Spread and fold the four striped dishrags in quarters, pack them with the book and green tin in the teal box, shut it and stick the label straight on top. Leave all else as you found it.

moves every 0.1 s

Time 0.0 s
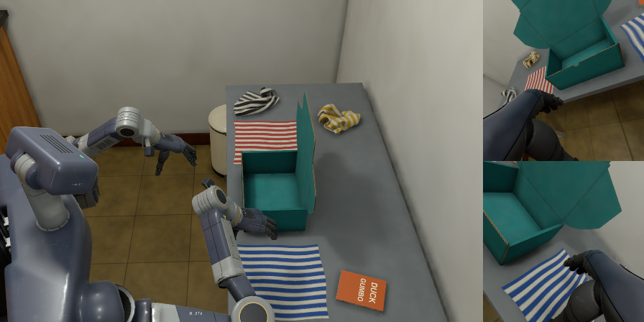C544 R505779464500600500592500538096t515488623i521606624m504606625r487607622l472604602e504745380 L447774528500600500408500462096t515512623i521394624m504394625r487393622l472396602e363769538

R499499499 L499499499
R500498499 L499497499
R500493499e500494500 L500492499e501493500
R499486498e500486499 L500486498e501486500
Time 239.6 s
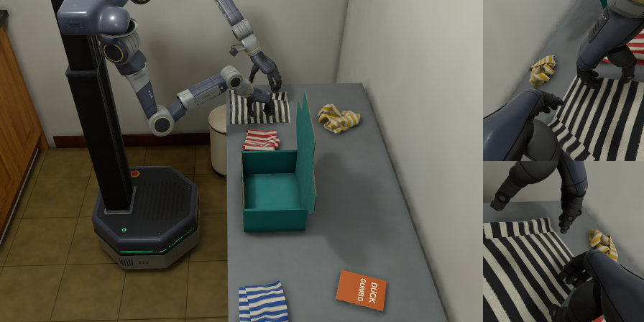C544 R516804637503600501592497540042t514518624i521575626m504575626r487576622l472577609e425776590 L521795668500600500419500558096t515512623i521394624m504394625r487393621l472397603e464703742

R499505500500496500500 L500509490500505500500
R499504500500496500500 L500510492500504499500
R499504500500497500500 L500512493500503499500
R499505500500498500500 L500515494500503500500
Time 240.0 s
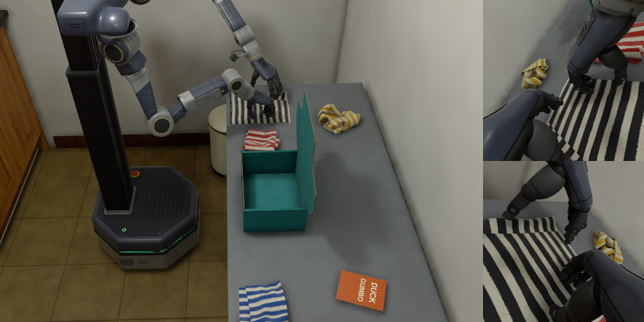C544 R516807637503600501589497545042t514518624i521575626m504575626r487576622l472577609e425777590 L521800664500600500422500563096t515512623i521394624m504394625r487393621l472397603e466706739

R499506500500498500500 L499516495500503500500
R499505499500498500500 L499516496
R499504499 L500514498500501500500
R499503500 L499511499
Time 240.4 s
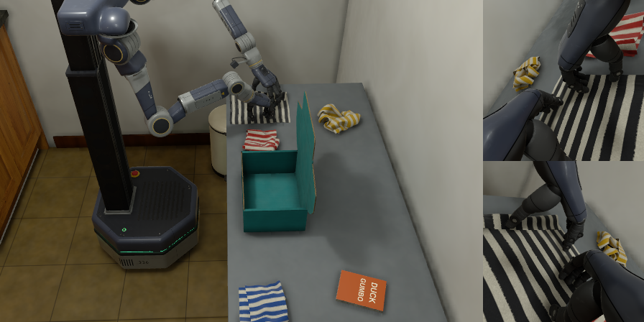C544 R516809637503600501588497547042t514518624i521575626m504575626r487576622l472577609e425777590 L522807663499600500424500565096t515512623i521394624m504394625r487393621l472397603e467712736

R499502500500499499500 L499507499e502504495
L498504499
R499500500500500500500 L499500500
hold
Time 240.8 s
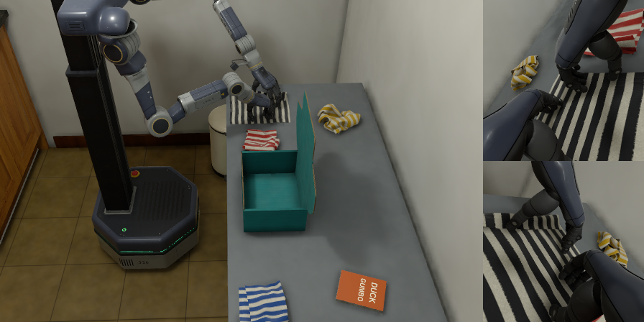C544 R516809637503600501588497547042t514518624i521575626m504575626r487576622l472577609e424777590 L522808663499600500424500565096t515512623i521394624m504394625r487393621l472397603e468713735

Rt501500500
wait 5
R499501500
hold
Rt501500500
hold
hold
hold
Rt502499501
hold
R499502500
R499502500 L498500500500499500500
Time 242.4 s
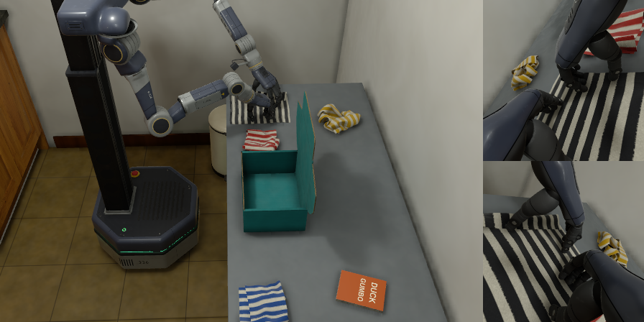C544 R516809637503600501588497547042t515518625i521575626m504575626r487576622l472577609e425777590 L522808663500600500424500565096t515512623i521394624m504394625r487393621l472397603e468713735

Rt502500500 L498500502500498499500
R499501500 L498500504500496500500
L498499506500493500500
L498499507500491500500
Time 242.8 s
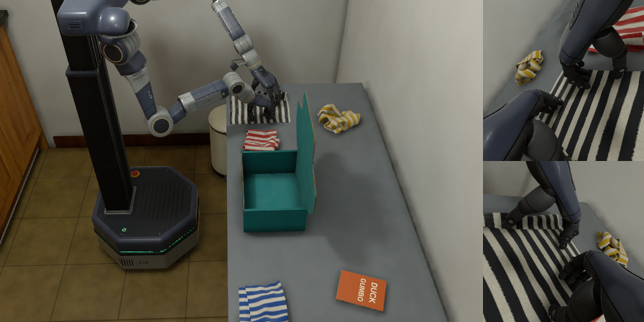C544 R516809637503600501588497547042t515518625i521575626m504575626r487576622l472577609e425777590 L521808665500600500419500558096t515512623i521394624m504394625r487393621l472397603e467714737

R498502500 L498500509500490500500
L498500511500490500500
R499501500 L498499512500489499500
R499501500t501500500 L497500512501489500500e495507506
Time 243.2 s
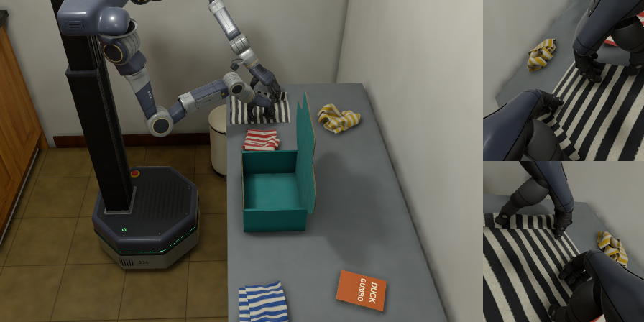C544 R516809637503600501588497547042t516518625i521575626m504575626r487576622l472577609e425777590 L521809670500600500410500544096t515512623i521394624m504394625r487393621l472397603e463719742

L497500512500489500500e495505506
Rt500500499 L498500513500490500500
R499502500 L497500513500490500500
L497499513500490500500
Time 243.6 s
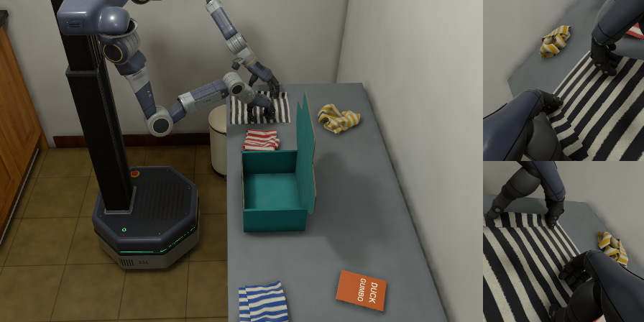C544 R516810637503600501588497547042t515518624i521575626m504575626r487576622l472577609e425776590 L520809676500600499404500529096t515512623i521394624m504394625r487393621l472397603e461721745

L497499513500490500500
L498500513501491500500
L498499513501491500500
Rt501500501 L497499514500492500500
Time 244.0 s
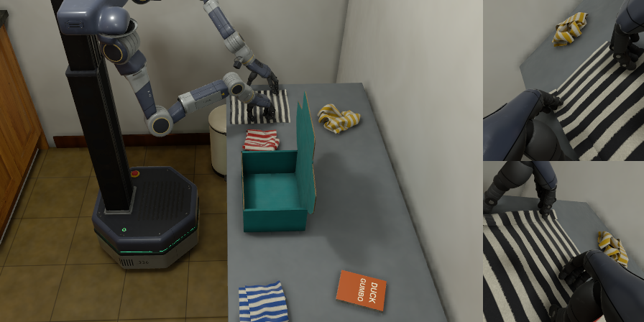C544 R516810637503600501588497547042t515518624i521575626m504575626r487576622l472577609e425776590 L519808682500600500401500515096t515512623i521394624m504394625r487393621l472397603e458724748

L497500514500494500500
Rt500501501 L497500514500496500500e495498507
L498499514500497500500e496497506
L498499513500498500500e495497507
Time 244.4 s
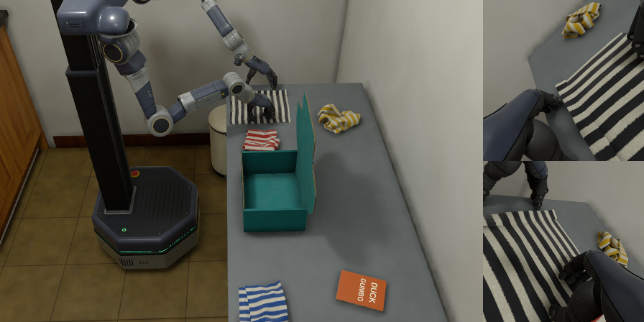C544 R516809637503600501588497547042t515518625i521575626m504575626r487576622l472577609e425776590 L519808689500600500400500509096t515512623i521394624m504394625r487393621l472397603e455724752

L498499513500498500500
L498498511
L498498510500499500500
R499501499 L498499508
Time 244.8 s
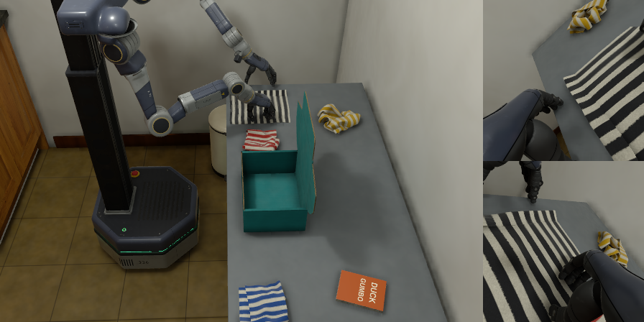C544 R516809637503600501588497547042t515518625i521575626m504575626r487576622l472577609e425777590 L518808694500600499400500507096t515512623i521394624m504394625r487393621l472397603e452723755

L499500505
L499499503
R499502500 L499499501
hold
hold
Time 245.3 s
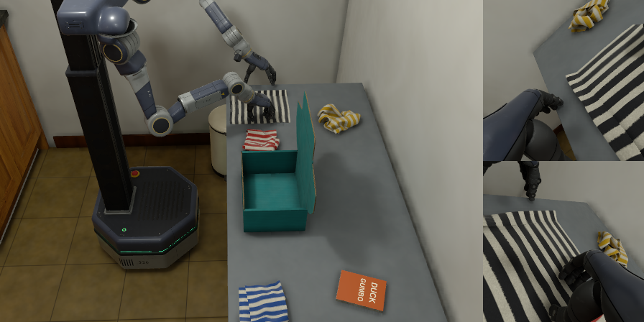C544 R516809637503600501588497547042t515518625i521575626m504575626r487576622l472577609e425777590 L518808695500600500400500507096t515512623i521394624m504394625r487393621l472397603e451723756

R499501499
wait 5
Rt501500499
hold
hold
R499501500
hold
hold
Rt500501501
hold
R499502500
R499502499
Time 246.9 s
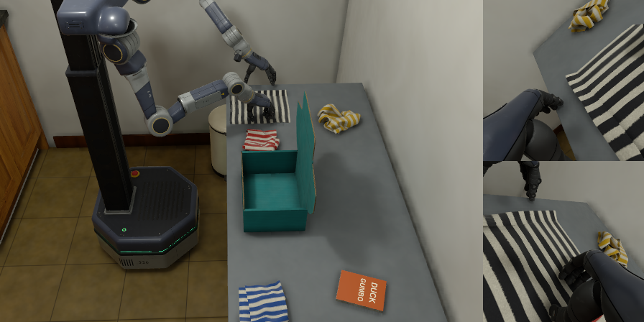C544 R516809637503600501588497547041t515519624i521575626m504575626r487576622l472577609e425777590 L518808695500600500400500507096t515512623i521394624m504394625r487393621l472397603e451723756

R499501499
Rt501500500
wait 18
Rt501499501
hold
hold
hold
Rt500499500
hold
hold
Rt500499499
Lt500499500i500501500m500501500r500501500l500499500
L499496499
